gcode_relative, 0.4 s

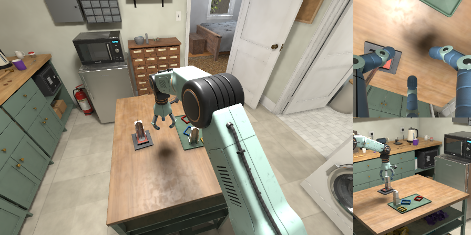R 618 103 172, 3 -2 -100, -99 9 -4, 59, tips 0 -38 146, 32 19 147, -33 19 147. Base. Head -15 41. Camera 50 188 718, 73 -20 -66, -26 -97 0

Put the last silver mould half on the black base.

G91 G1 X-11.4 Y-93.9 Z-0.7 A-1.6 B6.5 C-6.2 S58.7
